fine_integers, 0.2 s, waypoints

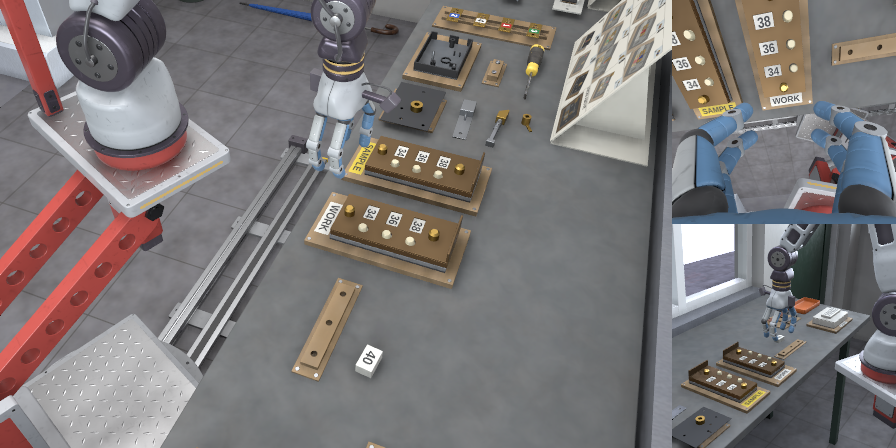R 447 -312 173, 0 0 -100, -96 -29 0, 67, tips 19 -42 146, 18 41 146, -18 41 147, -18 -41 146. Base. Camera -115 -864 830, 49 49 -72, 71 -70 1
44707,-31167,17254,25224,-18688,71,6727,1852,-4203,14623,1842,4123,14629,-1842,4120,14660,-1842,-4116,14622,0,0,0

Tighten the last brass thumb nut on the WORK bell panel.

44716,-31159,19176,25213,-18692,38,6989,1852,-4285,14622,1842,4257,14624,-1842,4253,14654,-1842,-4250,14617,6,23,0
